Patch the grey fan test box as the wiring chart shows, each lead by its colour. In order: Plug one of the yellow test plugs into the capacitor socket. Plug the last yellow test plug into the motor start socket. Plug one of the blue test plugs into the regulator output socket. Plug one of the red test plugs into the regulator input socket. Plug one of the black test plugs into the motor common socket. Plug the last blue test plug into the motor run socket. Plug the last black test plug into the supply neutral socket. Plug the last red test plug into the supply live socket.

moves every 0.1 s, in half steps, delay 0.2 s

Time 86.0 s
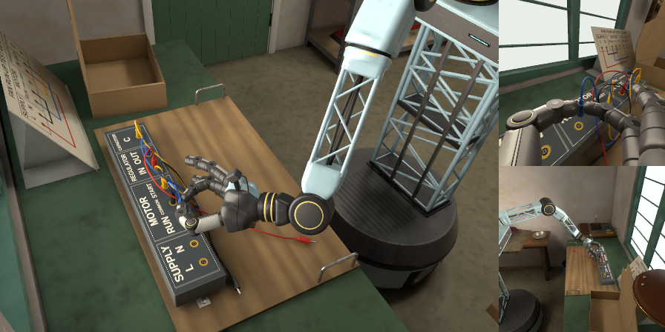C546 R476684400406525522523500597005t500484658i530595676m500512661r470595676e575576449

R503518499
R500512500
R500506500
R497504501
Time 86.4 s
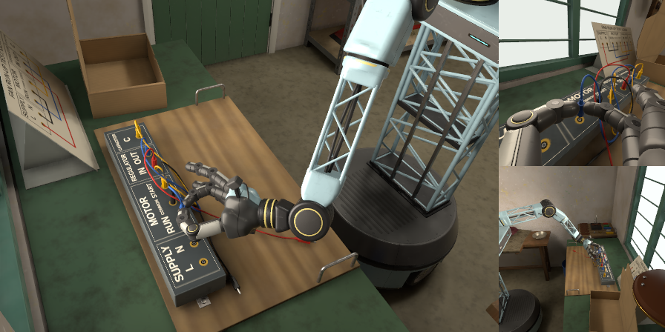C546 R477688400406525523523500597005t500484658i530595676m500512661r470595676e575580448

R494508501
R497510501
R500508500
R503506499t500509495m500486492
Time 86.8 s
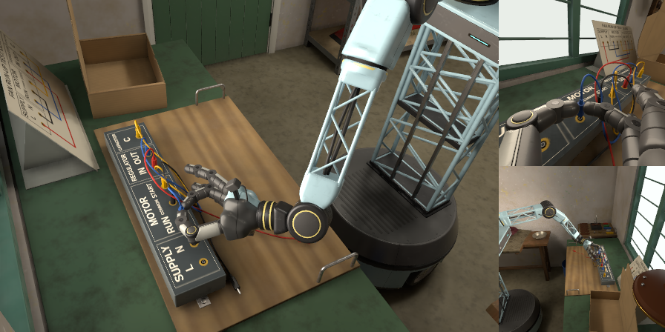C546 R476690400406525523523500597005t500484658i530595676m500512661r470595676e575582448

Rt500511494m500483490
Rt500512492m500481488
Rt500514491m500479486
Rt500515490m500476484
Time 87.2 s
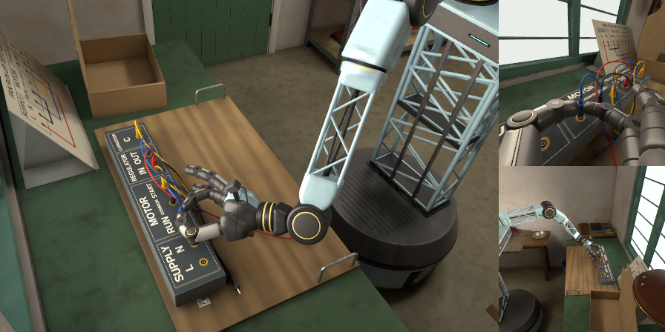C546 R476690400406525523523500597005t500484658i530595676m500512661r470595676e575583448

R502504501502500501500t500516489m500474482
hold
R502506501500500500500
R502510501
R502512501
